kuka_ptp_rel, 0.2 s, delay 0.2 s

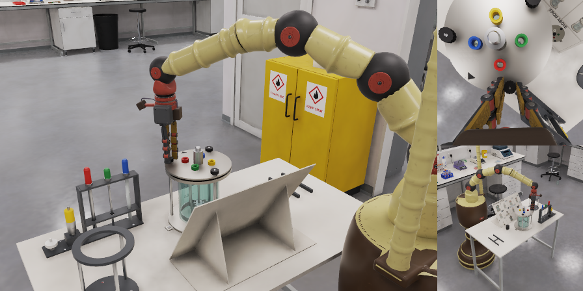R joints -29 41 17 57 0 66 165, 691 360 237, -2 -1 -100, -69 72 1, 24. Torso joints 248. Base. Camera -375 920 810, 74 -53 -41, -58 -82 1

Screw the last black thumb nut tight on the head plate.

PTP_REL {A1 0.05, A2 0.23, A3 -0.17, A4 -0.22, A5 0.08, A6 0.53, A7 -18.70}
GRIP(39.5)
